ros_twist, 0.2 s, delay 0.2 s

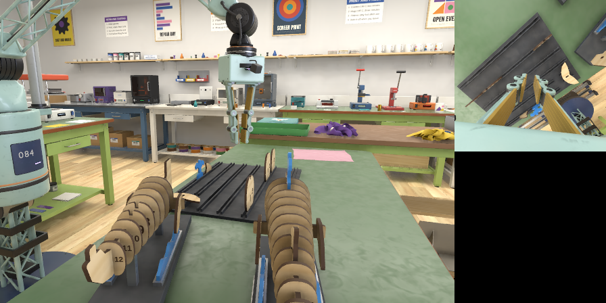R 955 59 202, -1 -2 -100, -73 -68 2, 22. Camera 1202 -857 363, -29 93 -22, 95 30 0

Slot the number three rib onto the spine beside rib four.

twist: {linear: {x: 0.060, y: 0.279, z: -0.044}, angular: {x: -0.01, y: 0.02, z: -0.93}}
gripper: {position: 0.022}
